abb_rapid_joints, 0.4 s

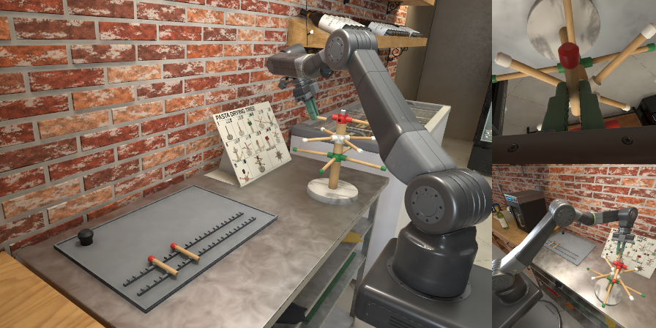R joints 29 59 33 -21 103 -33, 562 -431 296, -39 -18 -90, 8 -98 16, 11. Torso joints 539. Base. Camera 18 759 577, 54 -76 -35, -81 -59 5
MoveAbsJ [28.5,59.3,33.2,-20.8,102.7,-33.2], vmax, fine, tool0;
g_MoveTo 10.6;
Set_torso [538.8];
Set_base [0.0,0.0,0.0];

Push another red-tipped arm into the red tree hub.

MoveAbsJ [30.2,60.2,31.0,-22.4,103.3,-35.9], vmax, fine, tool0;
g_MoveTo 0.0;
Set_base [-0.2,-0.2,0.0];
